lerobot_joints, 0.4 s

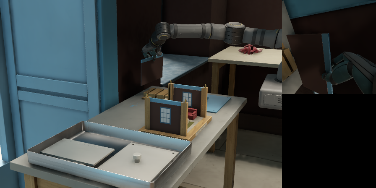R joints 8 83 82 39 -130 79 25, 703 7 189, -5 -64 -77, 100 -7 0, 2, tips 13 31 104, 18 46 105, 4 45 105. Torso joints 559. Base. Camera 38 1675 538, 38 -88 -28, -92 -40 0
{"j1.pos": 8.4, "j2.pos": 82.6, "j3.pos": 82.5, "j4.pos": 39.3, "j5.pos": -130.4, "j6.pos": 78.8, "j7.pos": 25.4, "grip.pos": 2, "thumb_x.pos": 13.2, "thumb_y.pos": 31.0, "thumb_z.pos": 104.0, "index_x.pos": 17.9, "index_y.pos": 45.6, "index_z.pos": 105.2, "middle_x.pos": 3.8, "middle_y.pos": 44.9, "middle_z.pos": 105.1, "t1.pos": 559.2, "forward.pos": 0.0, "left.pos": 0.0, "turn_left.pos": 0.0}

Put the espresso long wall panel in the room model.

{"j1.pos": 8.4, "j2.pos": 82.5, "j3.pos": 82.4, "j4.pos": 39.3, "j5.pos": -130.4, "j6.pos": 78.9, "j7.pos": 25.5, "grip.pos": 0, "thumb_x.pos": 13.6, "thumb_y.pos": 41.0, "thumb_z.pos": 100.8, "index_x.pos": 17.1, "index_y.pos": 39.6, "index_z.pos": 102.8, "middle_x.pos": 3.9, "middle_y.pos": 41.5, "middle_z.pos": 103.6, "t1.pos": 559.2, "forward.pos": -1.1, "left.pos": 4.6, "turn_left.pos": 0.0}
